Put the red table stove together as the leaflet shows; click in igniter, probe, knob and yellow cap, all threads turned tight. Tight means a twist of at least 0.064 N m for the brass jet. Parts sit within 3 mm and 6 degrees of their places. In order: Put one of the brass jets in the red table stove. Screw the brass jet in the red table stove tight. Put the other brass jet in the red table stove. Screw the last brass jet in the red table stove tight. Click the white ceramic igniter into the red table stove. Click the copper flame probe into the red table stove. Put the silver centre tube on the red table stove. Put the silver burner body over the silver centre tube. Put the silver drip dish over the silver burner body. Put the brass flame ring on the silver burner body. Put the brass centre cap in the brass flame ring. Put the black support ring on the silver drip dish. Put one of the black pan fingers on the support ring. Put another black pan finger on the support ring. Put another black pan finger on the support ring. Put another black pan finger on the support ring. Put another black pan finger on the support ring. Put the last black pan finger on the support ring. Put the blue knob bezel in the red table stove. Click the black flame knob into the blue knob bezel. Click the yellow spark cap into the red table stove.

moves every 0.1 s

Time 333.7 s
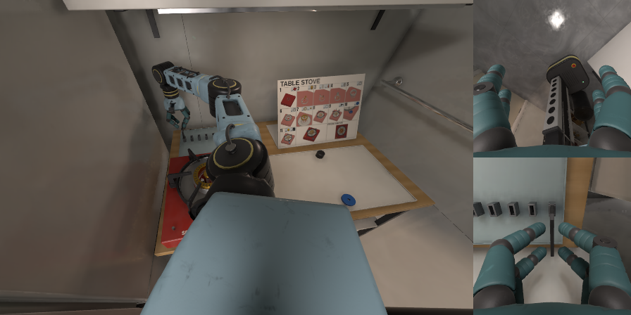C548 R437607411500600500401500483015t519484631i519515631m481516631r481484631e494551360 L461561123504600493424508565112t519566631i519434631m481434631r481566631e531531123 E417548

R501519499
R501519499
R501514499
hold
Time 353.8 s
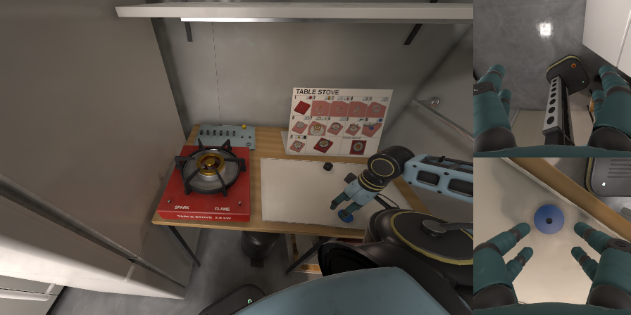C545 R594620317500600500411500455053t519465631i519535631m481535631r481465631e619533252 L387561206496600493513507599112t519566631i519434631m481434631r481566631e425532148 E474545

hold
hold
R502508502
R504516503
R504521503
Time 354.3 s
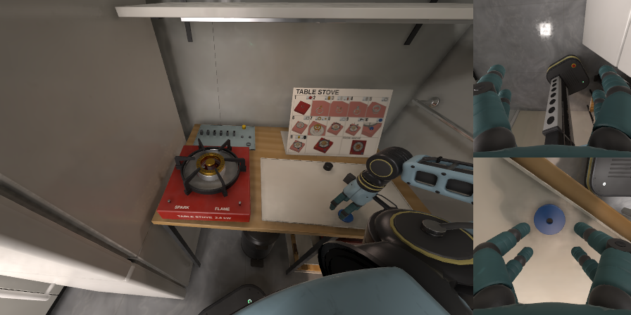C545 R594622318500600500411500455053t519465631i519535631m481535631r481465631e619533254 L387561206496600493513507599112t519566631i519434631m481434631r481566631e425532148 E474545

R502521501
R501515501
hold
hold
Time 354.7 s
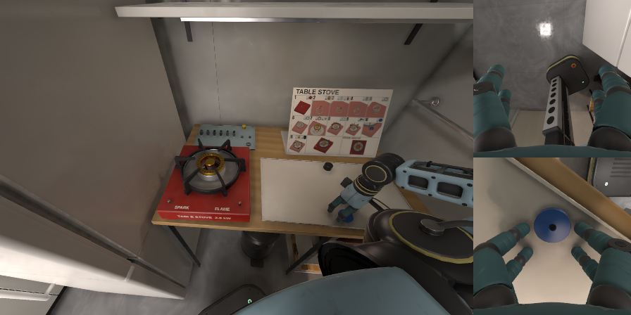C545 R594627318500600500411500455053t519465631i519535631m481535631r481465631e619534256 L387561206496600493513507599112t519566631i519434631m481434631r481566631e425532148 E474545

Rt500505500i500495500m500495500r500505500
hold
R500502500
Rt500505500i500495500m500495500r500505500
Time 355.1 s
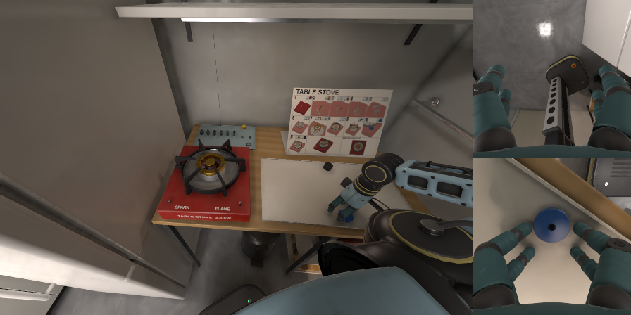C545 R595627318500600500411500455049t519468631i519533631m481533631r481469631e620534257 L387561206496600493513507599112t519566631i519434631m481434631r481566631e425532148 E474545

Rt500505500i500495500m500495500r500505500
Rt500505500
Ri500495500m500495500
Rt500502500i500498500m500498500
Rt500504499i500494499m500494499r500505499
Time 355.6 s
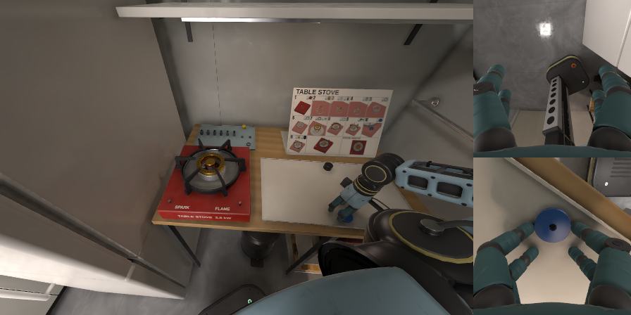C545 R595627318500600500411500455044t519470631i519531631m481530631r481473631e620534257 L387561206496600493513507599112t519566631i519434631m481434631r481566631e425532148 E474545

Rr500505499
hold
Rt500504499i500494499
hold
hold
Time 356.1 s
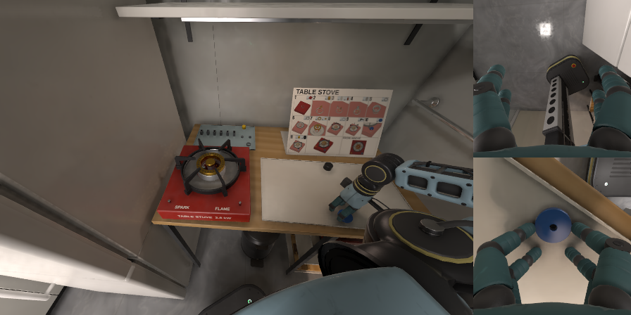C545 R594627318500600500411500455042t519472631i519531631m481525630r481477630e620534257 L387561206496600493513507599112t519566631i519434631m481434631r481566631e425532148 E474545

R496488502500504500500
R489476505500508500500
R472470513500517500500t500503500i500493499m500498500r500502500
R453472520500525500500e503512528
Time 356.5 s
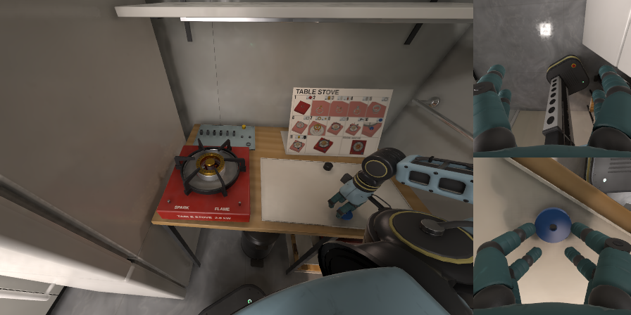C545 R591622319500600500408500462042t519472631i519531631m481525630r481478630e619534256 L387561206496600493513507599112t519566631i519434631m481434631r481566631e425532148 E474545

R438477526500534500500e504519545
R430481529500541500500
R427483525500546500500
R424483519500549500500
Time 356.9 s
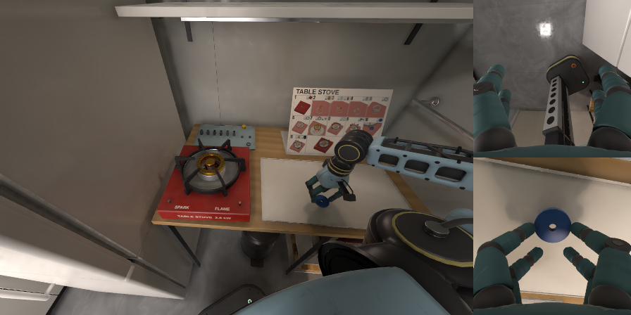C545 R572615327501600500400501500042t519472631i519530631m481523630r481479630e620540272 L387561206496600493513507599112t519566631i519434631m481434631r481566631e425532148 E474545

R423483511500551501500
R421482504501551501500
R420482496501551501500
R420483490501549501500
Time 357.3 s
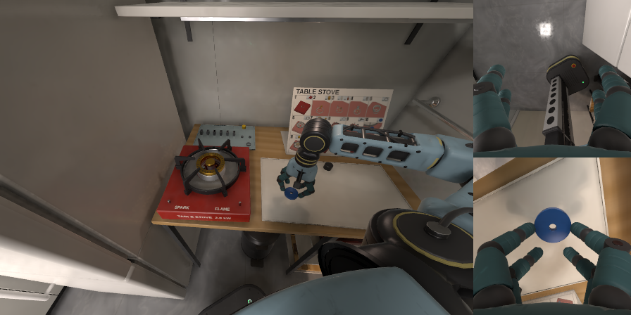C545 R548610330501600500414501551042t519472631i519530631m481523630r481479630e614547294 L387561206496600493513507599112t519566631i519434631m481434631r481566631e425532148 E474545

R422484484500544501500
R427485480500539501500e450517558
R437487479500531501500
R451489482500523501500
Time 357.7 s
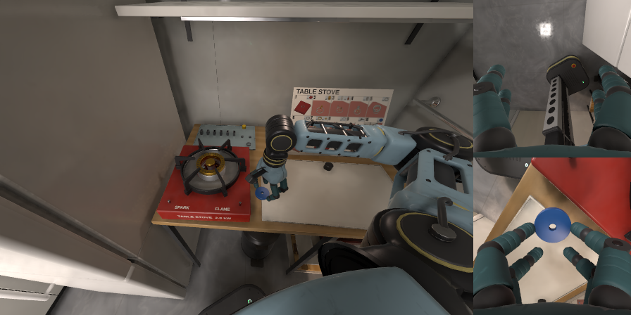C545 R527606326500600500441500580042t519472631i519530631m481523630r481479630e600553312 L387561206496600493513508599112t519566631i519434631m481434631r481566631e425532148 E474545

R469493487500514501500
R484496493
hold
hold
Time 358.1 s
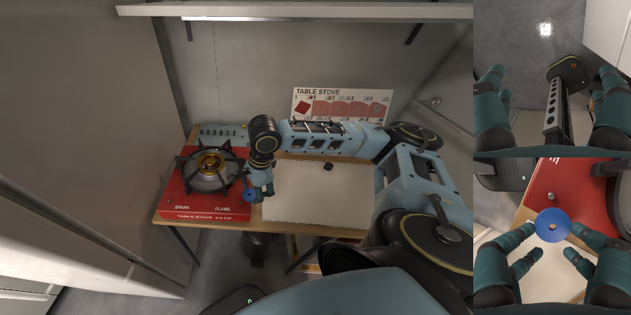C545 R517603322500600500454500589042t519472631i519530631m481523630r481479630e593554318 L387561206496600493513508599112t519566631i519434631m481434631r481566631e426532148 E474545

hold
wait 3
R501500499
R502500498
hold
